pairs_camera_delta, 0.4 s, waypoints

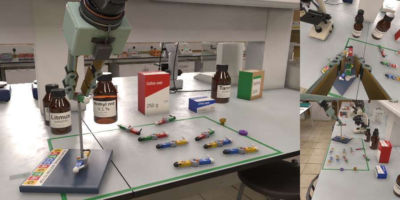R -191 -30 726, -37 60 71, 83 -13 55, 29. Base. Camera 1296, 1 -97 -24

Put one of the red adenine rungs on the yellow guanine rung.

position x=+0 y=+16 z=+5 rotation rx=-0.2 ry=+0.0 rz=+0.0 grip=-29 | base forward=+0 left=+0 turn_left=+0.0
